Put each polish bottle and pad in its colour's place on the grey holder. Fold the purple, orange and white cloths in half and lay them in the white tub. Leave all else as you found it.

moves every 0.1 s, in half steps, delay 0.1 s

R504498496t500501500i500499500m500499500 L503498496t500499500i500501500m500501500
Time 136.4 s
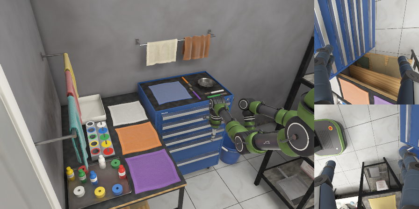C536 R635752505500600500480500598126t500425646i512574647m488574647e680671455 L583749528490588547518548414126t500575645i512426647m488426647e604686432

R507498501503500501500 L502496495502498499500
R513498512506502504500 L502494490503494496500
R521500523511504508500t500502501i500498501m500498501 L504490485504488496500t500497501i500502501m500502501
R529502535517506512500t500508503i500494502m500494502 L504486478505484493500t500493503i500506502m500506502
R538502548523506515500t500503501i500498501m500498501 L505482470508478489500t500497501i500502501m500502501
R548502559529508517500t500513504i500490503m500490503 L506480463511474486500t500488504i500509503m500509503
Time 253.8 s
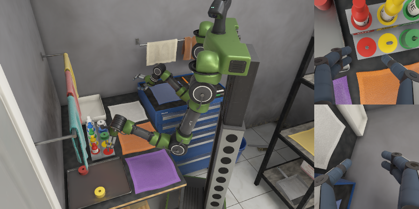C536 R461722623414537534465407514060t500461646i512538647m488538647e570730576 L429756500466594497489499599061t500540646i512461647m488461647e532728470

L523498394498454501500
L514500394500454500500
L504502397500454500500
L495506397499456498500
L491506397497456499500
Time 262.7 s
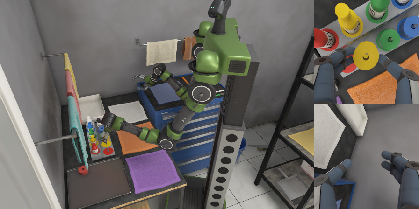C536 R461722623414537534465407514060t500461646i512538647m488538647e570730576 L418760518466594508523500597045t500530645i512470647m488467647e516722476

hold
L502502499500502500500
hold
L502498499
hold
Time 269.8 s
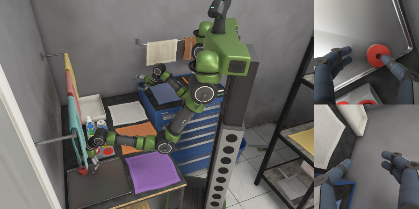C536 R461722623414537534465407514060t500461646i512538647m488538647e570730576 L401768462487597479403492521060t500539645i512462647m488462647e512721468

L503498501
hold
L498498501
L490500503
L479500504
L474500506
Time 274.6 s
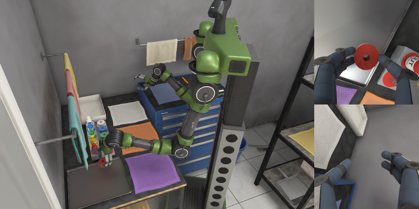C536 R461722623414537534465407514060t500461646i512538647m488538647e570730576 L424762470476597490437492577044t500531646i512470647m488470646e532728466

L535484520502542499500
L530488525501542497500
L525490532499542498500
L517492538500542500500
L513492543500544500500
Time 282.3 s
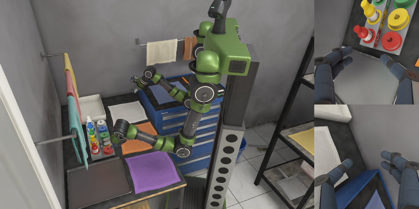C536 R451728629439547564509424564058t500462646i512537647m488537647e559729580 L427749486430570514568559545056t500537646i512464647m488464646e536728468

R491512491484520504500t500501500i500499500m500499500 L511492504479540517500
R490510489482520505500 L512492505479540517500
R491512487482520505500 L513492507479540517500
R491510487482520505500 L514492511479540517500
R490512485482520505500 L515494512480540514500t500499500
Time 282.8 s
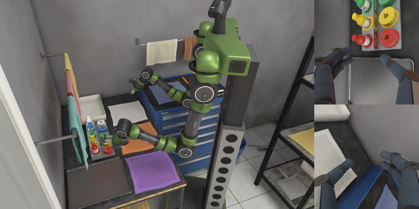C536 R449731627448553567521432571056t500463646i512536647m488536647e556729580 L429747487427564526568572514056t500537646i512464647m488464646e539729467

R490512485482520505500 L516496514479542513500i500501500m500501500
R491514482482520505500 L514496515479542513500
R490512480483518502500 L515496517479542513500
R491512478483518502500 L516496519479542513500
R491512478481518503500 L516498519479542513500
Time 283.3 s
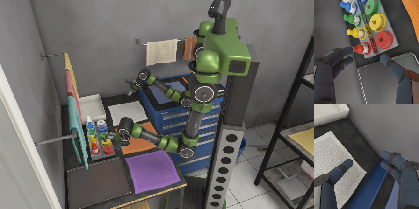C536 R446735623456561566533442575056t500463646i512536647m488536647e553728580 L432746491431561538560578483055t500536646i512465647m488464647e541729468

R491512478481518503500 L516498519480540510500
R494510483487514502500 L513498513486528507500
R497504490
R501500497498502501500
hold
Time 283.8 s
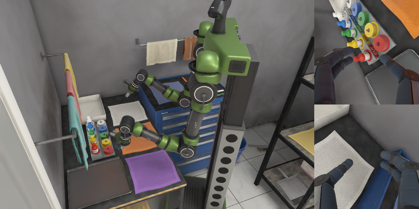C536 R445737620462566564541450576056t500463646i512536647m488536647e550728580 L435746494437562546550578463055t500536646i512465647m488464647e542729468

hold
hold
R499504489494506501500 L506500508495514503500m500501500
R495508480487512502500t500501500i500499500m500499500 L512500514487528506500
R490512471483518502500 L516502519482540509500
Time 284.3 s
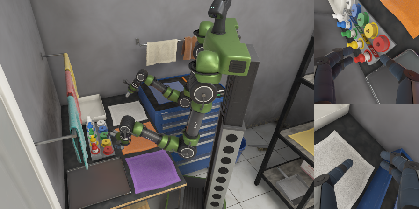C536 R445737619463567564543451576056t500463646i512536647m488536647e550728580 L435746494438562547548578460055t500536646i512465647m488465647e542729468

R489512470481518503500 L519502520479544508500
R490514467480518501500 L520502521479544508500
R491512464480518501500t500501500i500499500m500499500 L520502521479542508500t500499500i500501500
R490512462480518501500 L518502522479542508500
R492512462480518501500 L519504520479542508500
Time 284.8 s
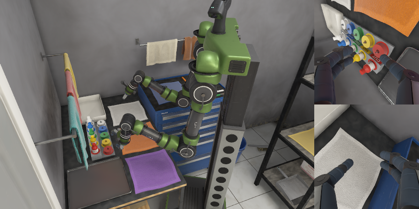C536 R442740612470575559553462576054t500464646i512535647m488535647e546727580 L439747499450566556527573437054t500536646i512465647m488465647e542729468

R491512460480518501500 L519504520479544506500
R491512460480518501500 L519504520479544506500
R490510458480518501500 L517504521479544506500
R491510455480518501500 L516504519477542507500t500499500i500501500
R492510453479518499500 L517504516477542507500m500501500
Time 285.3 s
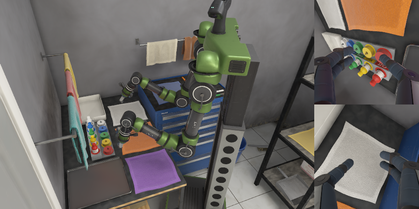C536 R440743604477583551563473572054t500464646i512535647m488535647e543726579 L443749503465573558501562422053t500536646i512465647m488465647e541729469

R493512450479518499500 L517504516479542506500
R492510448479516499500 L516504514479542506500
R492510448479516499500t500501500i500499500m500499500 L514504515478542505500
R492508448479516499500 L513504513476542505500
R492508448479518499500 L513504513476542505500
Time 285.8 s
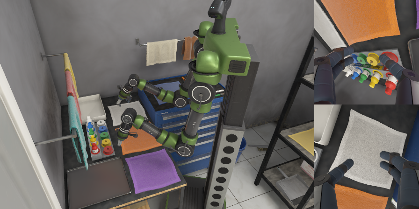C536 R438746593484590540572483567053t500464646i512535647m488535647e540725578 L446750507479582554473548417052t500535646i512466647m488466647e540729470

R494508447480518496500 L514504511476542505500
R494506445480516496500 L513502512476540505500
R494504443480516496500 L512502510475540504500
R494504445480514496500 L510500511475540504500
R494504445480514496500 L508500507475542504500
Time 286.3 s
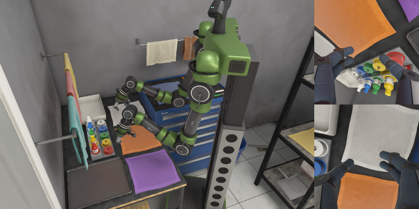C536 R436748581490595529580490559052t500465646i512534647m488534647e537724576 L449751509491590543447532422052t500535646i512466647m488466647e538729472

R494504445481514498500 L508500507475540504500i500501500m500501500
R496504444481516498500 L508498507473540505500
R496502444480516496500 L505496506473540505500
R497500445480514496500 L505494506473540505500
R496500444482514496500t500501499i500498499m500498499 L503494505473540505500
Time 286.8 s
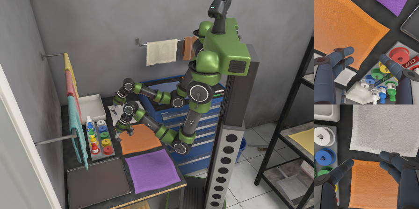C536 R435749569495599516586496551052t500465646i512534647m488534647e534723574 L450751510499597526425516436051t500535646i512467647m488466647e537728474

R497502445482512496500t500501500i500499500m500499500 L501494506473538505500
R498500447484512495500i500499500m500499500 L500492504473536505500
R499500453485512496500 L502492504477530503500
R500498460487510497500 L501492502479526504500
R501498470490508498500 L501494502484520504500
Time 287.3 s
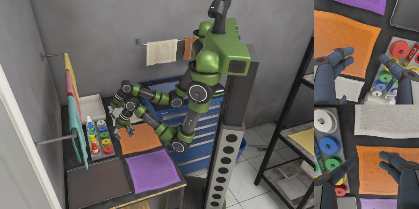C536 R434749558499600504590499543050t500466646i512533647m488533647e532722572 L450750510501600508410504456051t500535646i512467647m488466647e535728476

R502498477493504499500 L501494502487516502500
L501496502
R502498495497502499500
R502498499
hold
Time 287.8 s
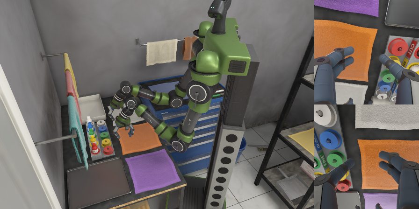C536 R434749554500600500591500541050t500466646i512533647m488533647e531722571 L450749510500600500407500464051t500535646i512467647m488466647e535728477

hold
B499500500
B491500500
B476500500
B459500500
B449500501
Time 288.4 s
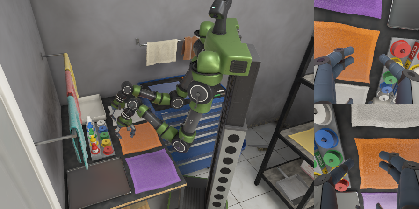C536 R438750553501600500592499540050t500466646i512533647m488533647e535721571 L454750510501600500407501464051t500535646i512467647m488466647e539728476

B446500501
B451500501
B463500500
B481500500
B493504500
